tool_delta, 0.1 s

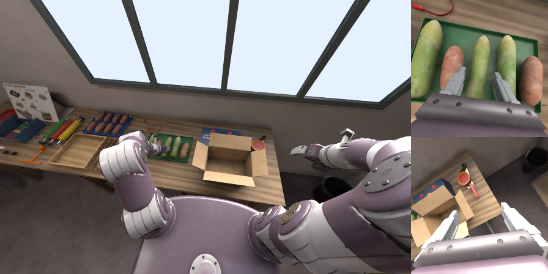R 404 484 262, 14 89 44, 88 9 -47, 94. L -300 846 543, 10 81 58, 99 -1 -17, 61. Base. Head 8 53. Camera 906, 0 80 61, 100 0 0

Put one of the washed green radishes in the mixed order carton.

R500501500 L500500520500500500499 B500500500
